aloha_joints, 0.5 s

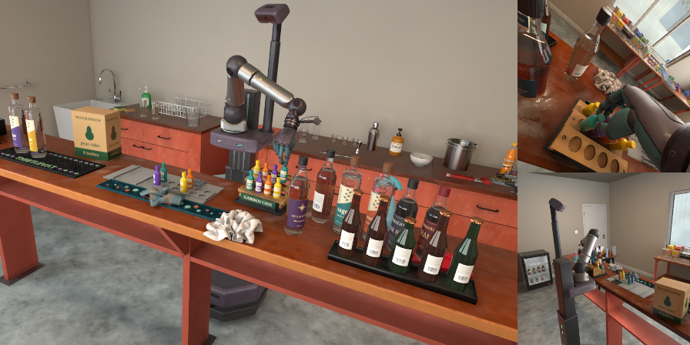R joints -25 43 49 84 -73 68 96, 458 430 195, 0 0 -100, 100 -5 0, 9, tips 14 32 125, 24 57 126, 6 57 125, -10 43 57, -22 41 52. Torso joints 857. Base. Camera 1826 819 674, -88 -32 -35, -37 92 9
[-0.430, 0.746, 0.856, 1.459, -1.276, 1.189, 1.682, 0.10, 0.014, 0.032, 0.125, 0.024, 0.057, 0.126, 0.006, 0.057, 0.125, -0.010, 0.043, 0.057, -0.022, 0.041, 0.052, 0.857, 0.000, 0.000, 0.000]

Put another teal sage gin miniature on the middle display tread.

[-0.438, 0.768, 0.839, 1.457, -1.294, 1.172, 1.695, 0.00, 0.016, 0.041, 0.122, 0.022, 0.049, 0.123, 0.006, 0.056, 0.124, -0.010, 0.043, 0.056, -0.022, 0.041, 0.052, 0.857, 0.000, 0.000, 0.000]
